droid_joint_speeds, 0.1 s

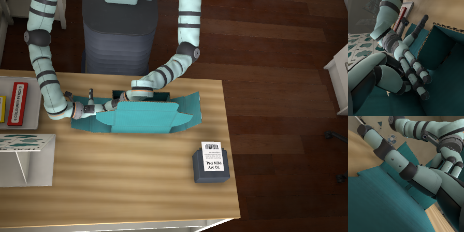R joints 40 22 -20 66 124 -83 -62, 514 -53 -2, 1 57 -82, 1 82 57, 81, tips 103 9 31, 25 125 76, 5 130 85. L joints 55 15 -34 80 79 -83 -25, 545 -35 50, 25 -1 -97, 1 100 0, 8, tips 13 -29 104, 17 -48 105, 3 -50 106. Torso joints 207. Base. Camera 1066 -64 1221, -40 21 -89, 7 98 19

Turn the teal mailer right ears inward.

[0.00, 0.00, 0.00, -0.01, 0.00, 0.00, 0.00, 0.00, 0.000, 0.000, 0.000, -0.015, 0.003, 0.002, 0.000, 0.000, 0.000, 0.00, 0.00, 0.00, -0.01, 0.00, 0.00, -0.01, 0.80, 0.000, 0.000, 0.000, 0.004, -0.015, -0.002, 0.000, 0.000, 0.000, 0.001, 0.000, 0.000, 0.00]
